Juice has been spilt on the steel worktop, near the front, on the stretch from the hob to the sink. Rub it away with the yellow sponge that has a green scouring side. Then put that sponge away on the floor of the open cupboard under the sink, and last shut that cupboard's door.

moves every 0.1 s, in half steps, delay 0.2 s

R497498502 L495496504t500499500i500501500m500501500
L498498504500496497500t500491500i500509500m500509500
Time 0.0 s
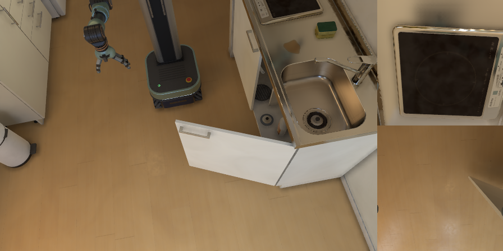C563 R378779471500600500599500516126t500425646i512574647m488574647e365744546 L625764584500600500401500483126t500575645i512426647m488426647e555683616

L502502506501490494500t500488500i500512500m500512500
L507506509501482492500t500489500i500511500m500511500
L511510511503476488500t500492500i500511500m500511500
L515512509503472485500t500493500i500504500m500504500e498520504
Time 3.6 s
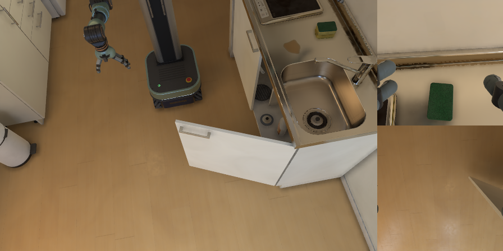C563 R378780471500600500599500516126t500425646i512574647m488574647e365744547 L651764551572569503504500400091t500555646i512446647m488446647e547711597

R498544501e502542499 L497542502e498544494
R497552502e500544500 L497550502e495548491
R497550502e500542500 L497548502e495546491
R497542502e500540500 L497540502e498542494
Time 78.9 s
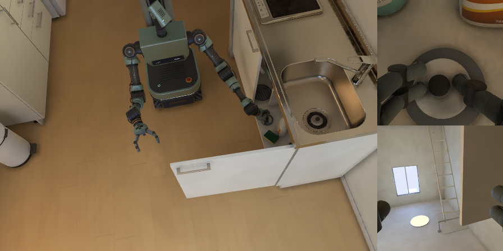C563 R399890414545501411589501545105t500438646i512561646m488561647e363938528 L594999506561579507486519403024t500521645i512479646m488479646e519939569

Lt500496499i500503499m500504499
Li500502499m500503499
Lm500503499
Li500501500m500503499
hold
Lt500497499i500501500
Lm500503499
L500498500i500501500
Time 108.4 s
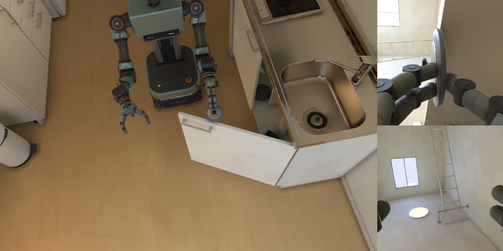C563 R399826414545501411589501545105t500438646i512561646m488561647e363874528 L497832442509524403498597524002t500511645i512492645m488491645e482877550

L505498516
L505498514
L505498514
L504500512
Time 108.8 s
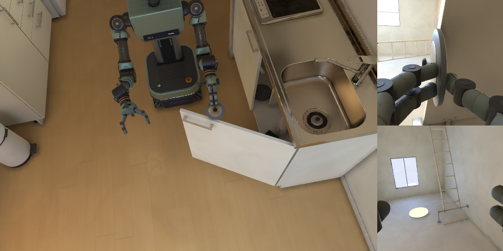C563 R399826414545501411589501545105t500438646i512561646m488561647e363874528 L498832445509524403498597524002t500511645i512492645m488491645e484879552

L503500510
L503498508
L503498508
L502498506501498502500
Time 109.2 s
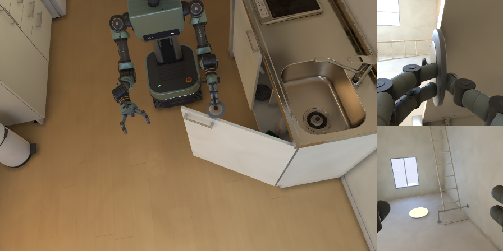C563 R399826414545501411589501545105t500438646i512561646m488561647e363874528 L499833447509524403498597524002t500511645i512492645m488491645e485880554

L502498506t500475485i500517492
L501498504500500500500
hold
hold
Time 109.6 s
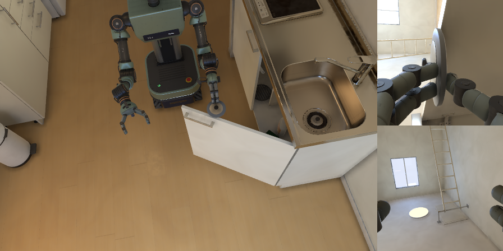C563 R399826414545501411589501545105t500438646i512561646m488561647e363874528 L499833448510524403497597524002t500511645i512492645m488491645e486880554

hold
L500498503
L501498504
L502498506
L502498506
L503498508
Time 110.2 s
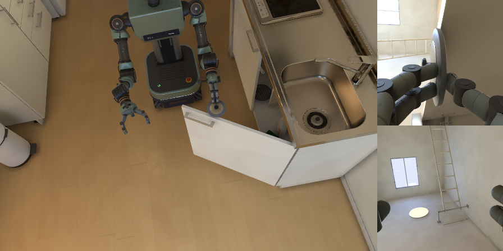C563 R399826414545501411589501545105t500438646i512561646m488561647e363874528 L500833449510524403497597524002t500511645i512492645m488491645e486880554

L502498509
L503498510
L503498510
L506498511
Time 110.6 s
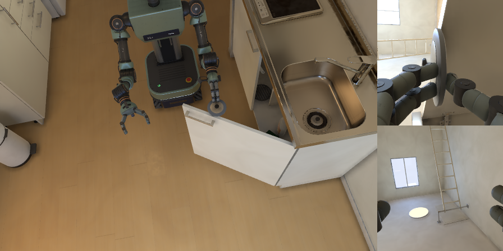C563 R399826414545501411589501545105t500438646i512561646m488561647e363874528 L500832450509524403497597524002t500511645i512492646m488491646e487881555

L507500512
L505500514
L505498514
L507498515
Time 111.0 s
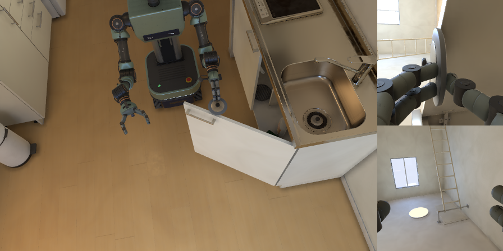C563 R399826414545501411589501545105t500438646i512561646m488561647e363874528 L502833452510524403498597524002t500511645i512492646m488491646e489882556

L508498517
L508498517
L509498518
L509498518
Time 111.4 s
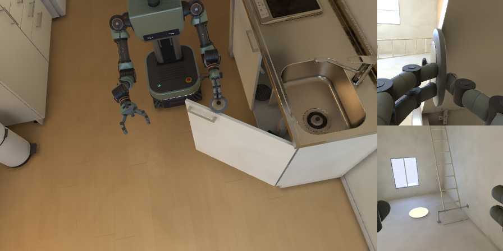C563 R399826414545501411589501545105t500438646i512561646m488561647e363874528 L503833455510524403497597524002t500511645i512492646m488491646e492882558

L510498520
L513498520i500516493m500515493
L513498520
L513498520
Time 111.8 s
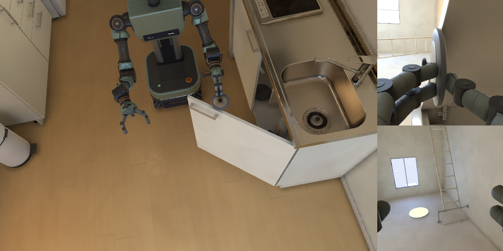C563 R399826414545501411589501545105t500438646i512561646m488561647e363874528 L505833459509524403497597524002t500511645i512492646m488491646e497883561

L513498523
L514498525
L516500523
L516500523
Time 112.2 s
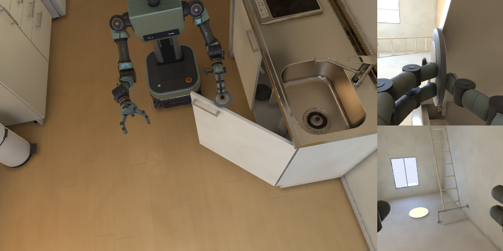C563 R399826414545501411589501545105t500438646i512561646m488561647e363874528 L508833463509524403497597524002t500511645i512491646m488491646e504883565

L517498525
L517498522
L517498522500498500500
L516498521
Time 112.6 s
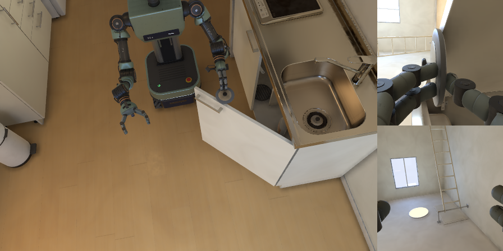C563 R399826414545501411589501545105t500438646i512561646m488561647e363874528 L512833468510524403497597524002t500511645i512491646m488491646e513882571

L515498519
L513498517
L512498516
L511498514
